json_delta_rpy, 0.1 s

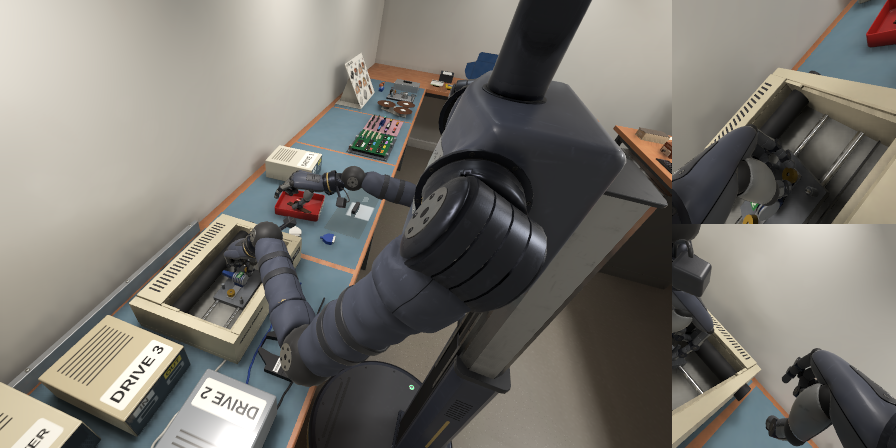R 503 -229 180, 56 10 -82, 77 31 56, 32, tips 15 15 124, 15 79 125, 6 43 74, -10 41 66, -21 39 59. L 524 -27 62, 0 0 -100, -96 27 0, 2, tips 6 -33 125, 24 -56 126, 7 -45 70, -10 -41 63, -21 -41 56. Base. Camera 130 491 764, 21 -74 -63, -93 -35 10

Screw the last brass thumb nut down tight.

{"left": {"grip": 0.00, "thumb": {"thumb_x": -9.7, "thumb_y": 16.3, "thumb_z": 4.3}, "index": {"index_x": 7.0, "index_y": -14.6, "index_z": 6.1}}}
